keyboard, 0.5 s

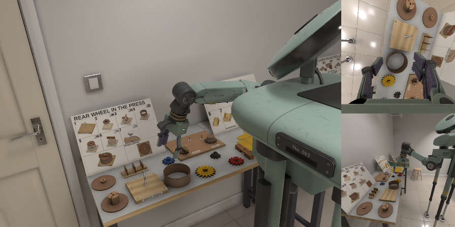R -51 536 942, -30 95 13, -60 -29 75, 75. Base. Camera 743, -3 38 92, 100 8 0

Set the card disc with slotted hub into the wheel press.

> a105 f48 s24 k7 e26 j12
